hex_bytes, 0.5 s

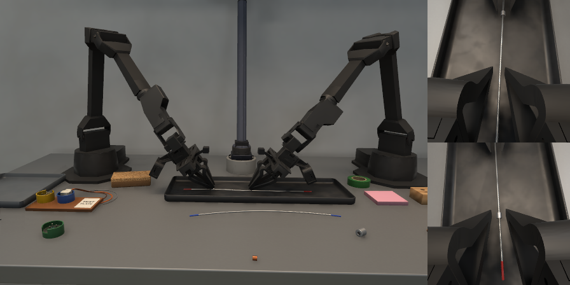R -9 287 826, 59 80 5, -4 10 -99, 19. L 110 289 821, -64 77 6, 2 -5 100, 16. Camera 310, 0 20 98, 100 -1 0

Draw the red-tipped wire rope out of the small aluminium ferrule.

7F081085B7F68067FEBE07FB8228347FB8007DEC4D
